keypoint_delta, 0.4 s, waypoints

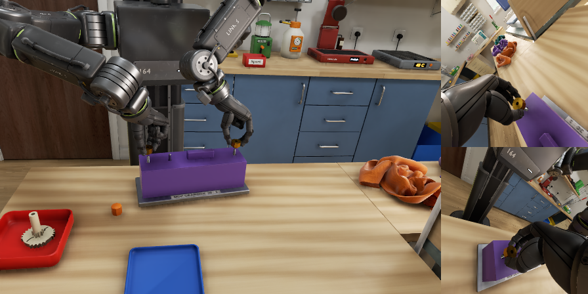R -139 355 648, 0 100 0, 41 0 91, 17, tips 12 24 104, 20 54 105, 5 52 105, -9 36 47, -18 35 43. L 62 355 709, 0 100 0, -99 0 -13, 15, tips 12 -26 104, 21 -55 105, 5 -52 105, -9 -36 47, -18 -35 43. Base. Camera 481, 3 47 88, 100 -7 0

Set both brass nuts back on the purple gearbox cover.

R502507501507500514494500485t502522493i498489497m500490496r500500499l501499501 L499507502516500503486500499t502485495i498511496m500506497r500501501l501501501 B500500500
